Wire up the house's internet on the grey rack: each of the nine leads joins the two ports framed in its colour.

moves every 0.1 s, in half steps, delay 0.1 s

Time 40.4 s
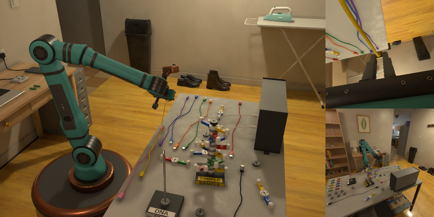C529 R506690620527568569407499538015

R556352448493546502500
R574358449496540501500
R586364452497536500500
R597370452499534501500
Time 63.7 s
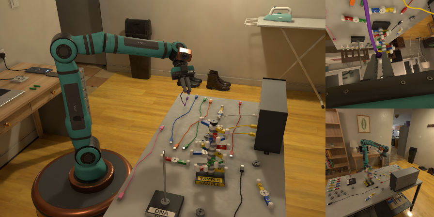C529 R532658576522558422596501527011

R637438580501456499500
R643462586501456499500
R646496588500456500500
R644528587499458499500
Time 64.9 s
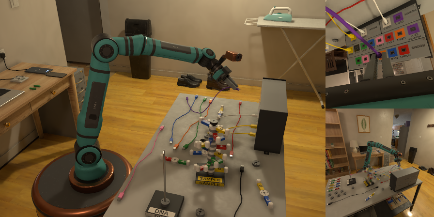C529 R599679615568557454556501583011

R590640528501468496500
R587640520503468497500
R576626507501472499500
R562602496501478499500
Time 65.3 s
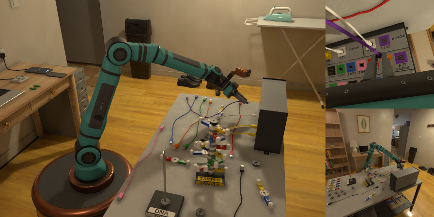C529 R615703620576556468538500592011

R544562492
R528528491501494499500
R515506493
R506498497
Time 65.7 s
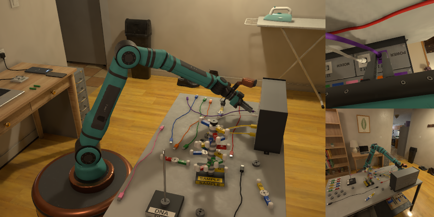C529 R623714619579556474531500595011

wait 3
R499496499
R501494499
R504494499
R504494499
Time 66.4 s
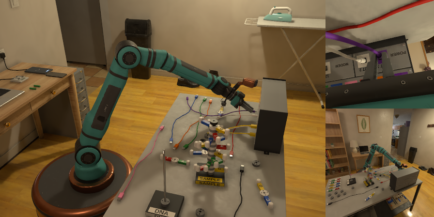C529 R624714619579556474531500595011

R503496497
hold
hold
hold
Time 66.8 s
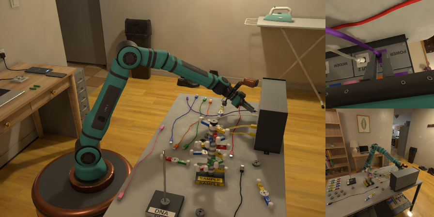C529 R625713619579556474531500595011

hold
hold
hold
R496496499
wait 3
R500496500
R501496499
R506496497
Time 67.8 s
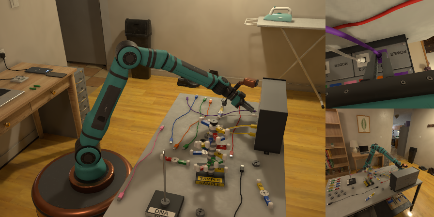C529 R624713619579556474531500595011

R507496496
R513496496
R517496494
R521496493
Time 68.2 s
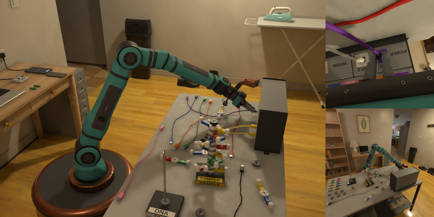C529 R626713618579556474531500595011

R522496491
R520496491
R514496494
hold
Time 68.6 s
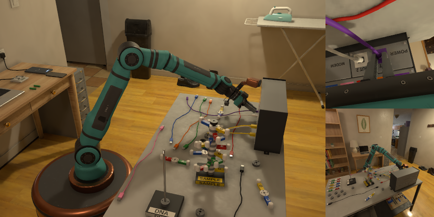C529 R627713618578557474531500595011

hold
R504496499
R497494500
R496494501
hold
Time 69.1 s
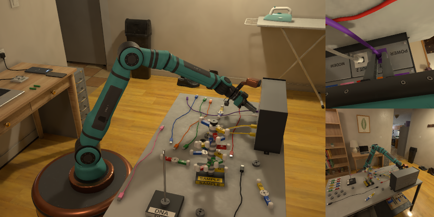C529 R627713618579556474531500595011

hold
R496494499499500499513
hold
hold
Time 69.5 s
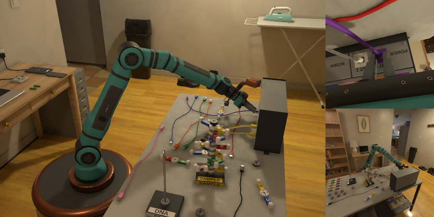C529 R627713618579556474531500595024

hold
hold
R492490503501500504500
R480480509504500510500
R452468523507500521500
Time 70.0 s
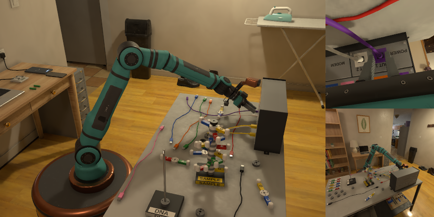C529 R627713618579556474531501595024

R424464541510500530500
R396464561510496535500
R381468574510490535500
R384476574509474531500
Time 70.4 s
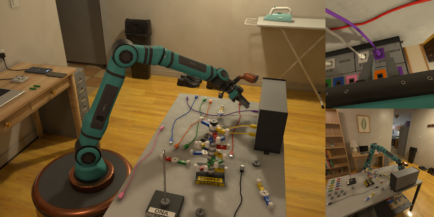C529 R616708624569569477531500595024

R396484569506456525500
R412488559503444520500
R419492558502440518500
R422492558502438516500
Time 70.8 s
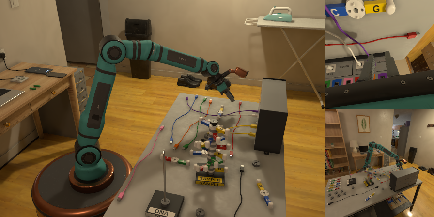C529 R597705637560580494509501600024

R419494558500436514500
R417494556499434513500
R415496556496434513500
R415496556496434513500
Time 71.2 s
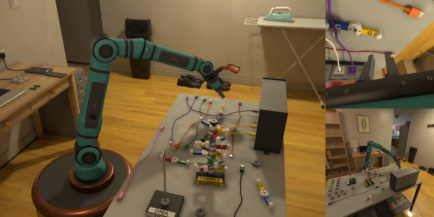C529 R583704647551585515471501596024

R415498556495434511500
R415500554495434511500
R415502554493434510500
R415502554494434509500
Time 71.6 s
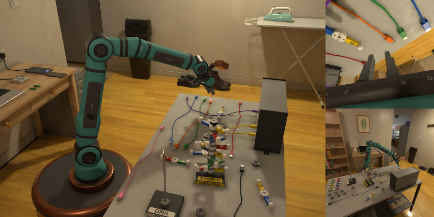C529 R569704658536589529436501577024

R415504554494434506500
R413508552496434504500
R413512549497436503500
R412518551500438503500
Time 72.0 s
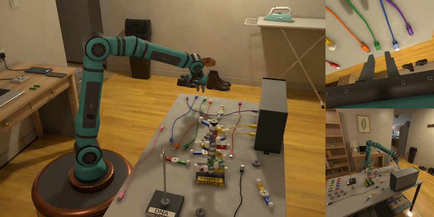C529 R554705667519591537411501546024

R414524551503442500500
R430534543506458500500
R450542532506476500500
R473532516
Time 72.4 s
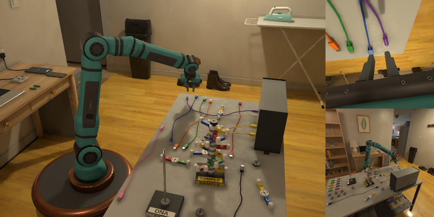C529 R539709677506591542401501512024

R487518504
hold
hold
hold
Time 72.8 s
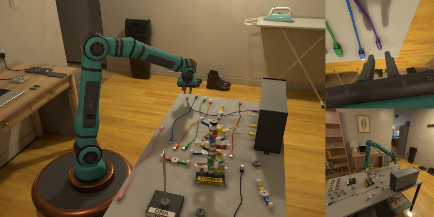C529 R536713679504590543400500509024

R499516501
R497534503
R497546506
R497544506
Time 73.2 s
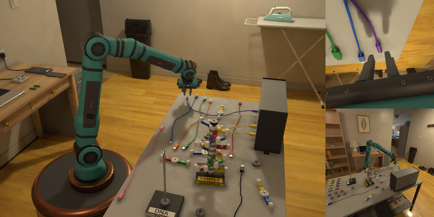C529 R536717679504590543400500509024

R496532504
R497524503
R497512500
hold
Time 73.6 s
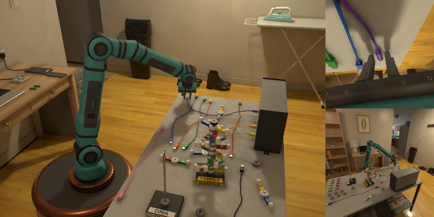C529 R536723680504590543400500509024

hold
R499498499503500500476
hold
R499498499
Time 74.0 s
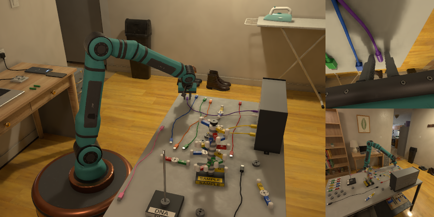C529 R536724680504590544400500509013

hold
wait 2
R503472497500504500500
R510446496500510500500
R525414491501528499500
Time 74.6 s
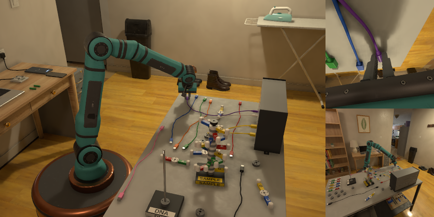C529 R537722680504590544401499510012

R542402485501548499500
R565396476503562497500
R582398468503568497500
R600402458503568497500
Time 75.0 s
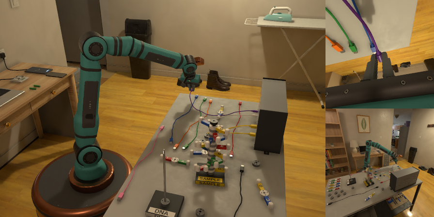C529 R545706677517589542407499538012

R614406449503570497500
R625416440501568496500
R632428433500568497500
R636442423499568496500
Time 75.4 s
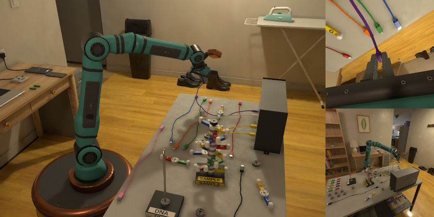C529 R565690668533588533431499572012

R640454416499568499500
R640470407497568497500
R640486405499566499500
R636506400497568500500
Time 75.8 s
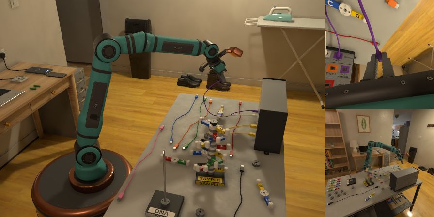C529 R590683654544588517466499594012

R630522400499568501500
R622542406497568503500
R612558416497566503500
R591566435497556503500
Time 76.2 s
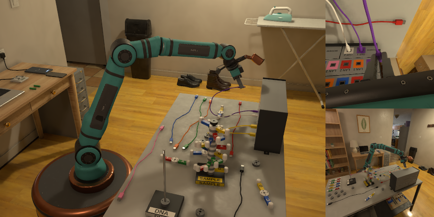C529 R612687637545589498507499600012

R570564454499542501500
R546542472499524501500
R529520484
R515502490
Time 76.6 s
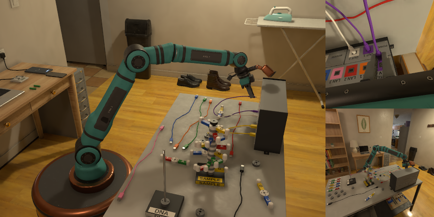C529 R625697629542590487530500595012

hold
hold
hold
R504496499
R510496496
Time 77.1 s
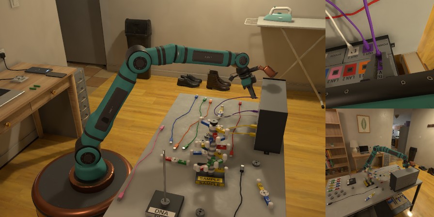C529 R626698629542590486531500595012

R514496494
R514498494
R514498494
R517496494
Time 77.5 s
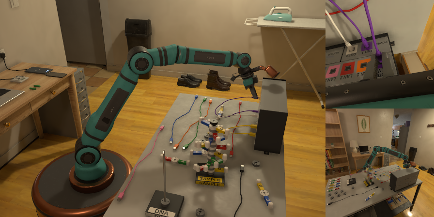C529 R629698628541590487531500595012

R522496491
R524498493
R520498494
hold
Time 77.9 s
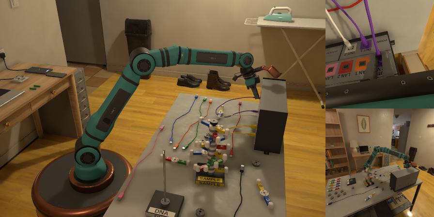C529 R631698627539591487531501595012

hold
R504496499
R499496501
R496496501
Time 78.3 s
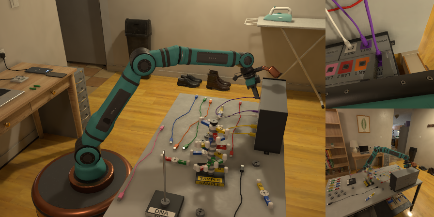C529 R631698627539591487531500595012

hold
hold
R499496499500502497512
hold
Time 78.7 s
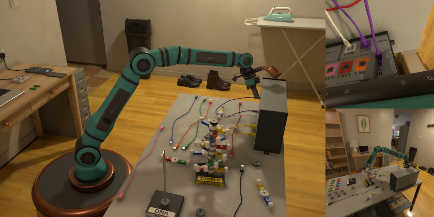C529 R631698627541590487531500595012

hold
hold
R493492499
R476478493500500500500
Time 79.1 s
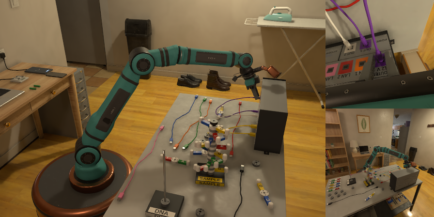C529 R631698627542590486531500595024

R453460482500504500500
R417448462500516500500
R387448438500532500500
R367456419500548500500
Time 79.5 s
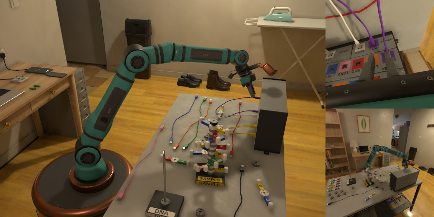C529 R622692623541590484536500593024

R359466410500560500500
R357480406499566501500
R356488405499568501500
R356496402500568503500
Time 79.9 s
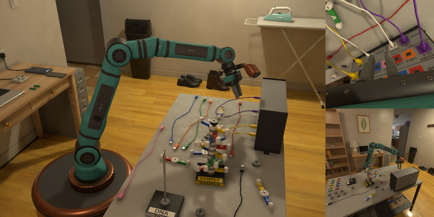C529 R597687608533590471566499575024

R356502402500568503500
R356508402500568503500
R356514405499568501500
R357520403499568501500
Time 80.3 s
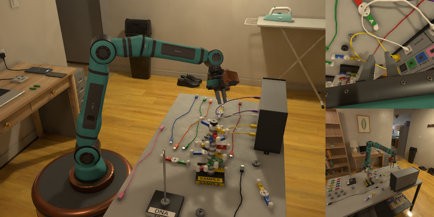C529 R572687591519590461591499542024

R357526406499568501500
R359534407500568503500
R360538409500568503500
R361546410500568503500
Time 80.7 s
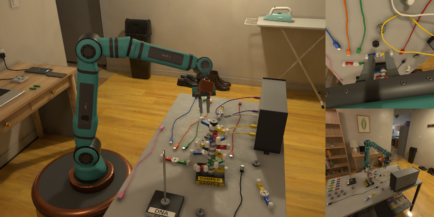C529 R548693575502590457600499502024

R363554412499566504500
R370566416499558504500
R381572424500548503500
R411572442499532501500
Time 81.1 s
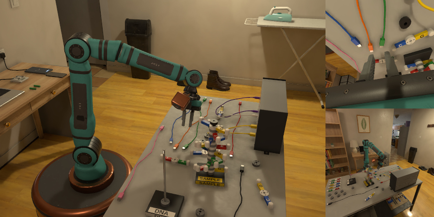C529 R524703560485590459594500465024

R441562463
R473542482
hold
R496502499
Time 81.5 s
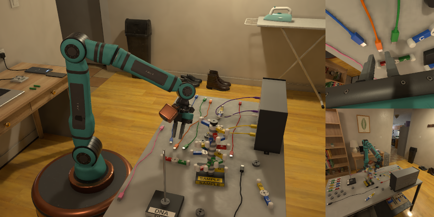C529 R515713553480590461589500455024

hold
hold
R497516497
R497534494500502500500
R497548492
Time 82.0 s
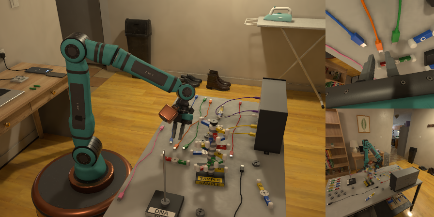C529 R514715553480590461589500455024

R498544493
R499534496501500499500
R496524499
R496514499
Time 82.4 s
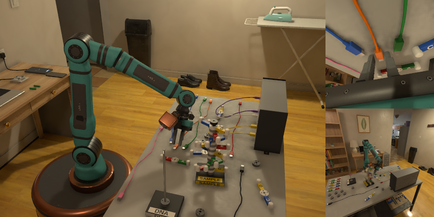C529 R514723552480590461589500455024

hold
hold
R500498500500500500476
hold
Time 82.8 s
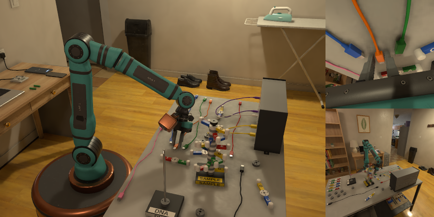C529 R514724552480590461589500455023

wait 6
R499498501
hold
hold
R497470503
R497438509499498501500
